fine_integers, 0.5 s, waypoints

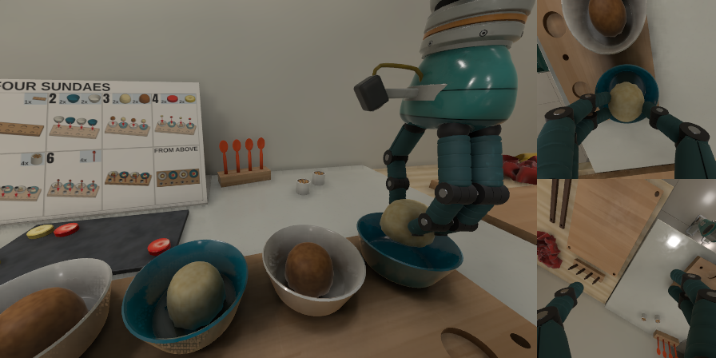R 271 -504 346, 20 -17 -97, -47 85 -25, 112, tips 0 -65 145, 12 64 147, -12 63 147. L 343 -222 112, 0 0 -100, 96 -26 0, 38, tips 0 27 145, 12 -28 147, -12 -27 146. Base. Head -13 22. Camera 198 -22 221, 90 -21 -37, -23 -97 0
27080,-50378,34634,-7612,28744,-3259,11218,0,-6549,14540,1151,6417,14695,-1151,6340,14659,34335,-22170,11188,-24973,-19052,63,3758,0,2749,14545,1151,-2754,14690,-1152,-2684,14642,0,0,0,-2304,3841

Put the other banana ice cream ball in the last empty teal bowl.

27139,-50303,34711,-7618,28741,-3253,11270,0,-6540,14545,1151,6429,14695,-1152,6375,14652,34259,-22370,8994,-25011,-19082,131,2292,0,1832,14287,1152,-1938,14512,-1151,-2082,14496,28,-7,3,-2287,3841
